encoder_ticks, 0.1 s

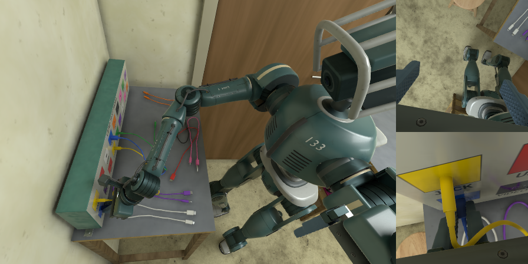R joints 83 6 -101 60 51 -67 81, 667 -49 64, 60 -15 -79, -25 -97 0, 13. L joints 157 52 -117 98 -47 113 -135, 339 279 445, 0 0 -100, 0 -100 0, 110. Torso joints 413. Base. Camera 560 214 740, -33 -56 -76, -93 34 15
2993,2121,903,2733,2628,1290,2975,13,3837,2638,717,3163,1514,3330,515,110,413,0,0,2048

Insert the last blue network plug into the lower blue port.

2993,2118,902,2727,2629,1289,2970,23,3836,2638,717,3163,1513,3330,515,110,413,0,0,2048
